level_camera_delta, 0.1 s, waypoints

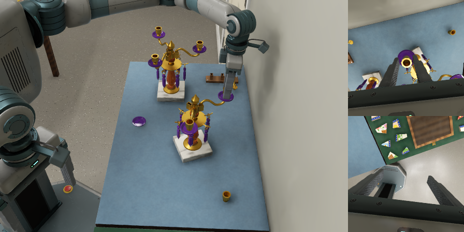R -258 641 384, 0 100 0, -50 0 -87, 128. L 185 812 931, -6 100 -2, -11 -3 -99, 40. Base. Camera 1821, 0 71 71, 100 0 0

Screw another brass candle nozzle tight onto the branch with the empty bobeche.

R500500500500500500500 L500499500503449502500 B500500500
